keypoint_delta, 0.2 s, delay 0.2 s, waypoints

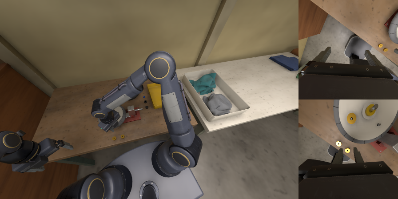R -214 601 231, 0 100 0, 52 0 85, 33. L -418 517 58, 0 100 0, 73 0 68, 110. Base. Camera 1508, 0 80 59, 100 0 0

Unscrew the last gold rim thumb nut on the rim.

R464474533475500535524500463 L500500500 B500500500
